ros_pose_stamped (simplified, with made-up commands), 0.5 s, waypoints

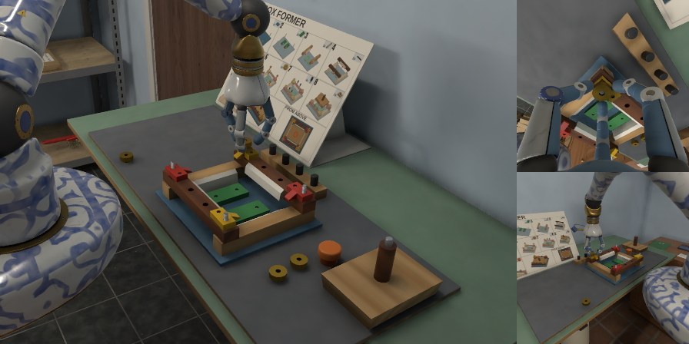R 526 91 100, 0 2 -100, 25 -97 -2, 35, tips 0 -25 146, 21 13 146, -23 12 147. Base. Camera 1 -744 609, 48 71 -51, 84 -54 3
pose: {position: {x: 0.5265, y: 0.0910, z: 0.0999}, orientation: {x: -0.992, y: -0.129, z: -0.002, w: 0.009}}
gripper: {position: 0.0345}
thumb: {thumb_x: 0.0000, thumb_y: -0.0249, thumb_z: 0.1463}
index: {index_x: 0.0214, index_y: 0.0127, index_z: 0.1465}
middle: {middle_x: -0.0228, middle_y: 0.0124, middle_z: 0.1470}
base: {forward: 0.0000, left: 0.0000, turn_left: 0.000}

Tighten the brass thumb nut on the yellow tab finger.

pose: {position: {x: 0.5265, y: 0.0916, z: 0.0997}, orientation: {x: -0.765, y: -0.644, z: -0.006, w: 0.006}}
gripper: {position: 0.0346}
thumb: {thumb_x: 0.0000, thumb_y: -0.0250, thumb_z: 0.1463}
index: {index_x: 0.0213, index_y: 0.0128, index_z: 0.1464}
middle: {middle_x: -0.0231, middle_y: 0.0121, middle_z: 0.1472}
